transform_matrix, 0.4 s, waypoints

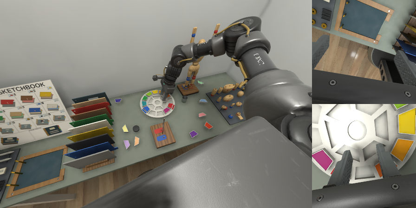R 552 -282 62, 5 24 -97, 98 -19 1, 41. L 456 439 310, 0 0 -100, 0 -100 0, 110. Base. Head -25 53. Camera 117 -32 640, 54 -25 -80, -42 -91 0
right matrix: 0.182 0.982 0.052 0.552 0.953 -0.189 0.238 -0.282 0.244 0.006 -0.970 0.062; gripper: 0.041
left matrix: 1.000 0.000 0.000 0.456 0.000 -1.000 0.000 0.439 0.000 0.000 -1.000 0.310; gripper: 0.110
base: 0.000 0.000 0.000
head: -0.434 0.927

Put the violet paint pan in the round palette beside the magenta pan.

right matrix: 0.051 0.999 0.016 0.400 0.936 -0.053 0.347 -0.307 0.347 -0.003 -0.938 0.067
left matrix: 1.000 0.000 0.000 0.456 0.000 -1.000 0.000 0.440 0.000 0.000 -1.000 0.310
head: -0.433 0.927
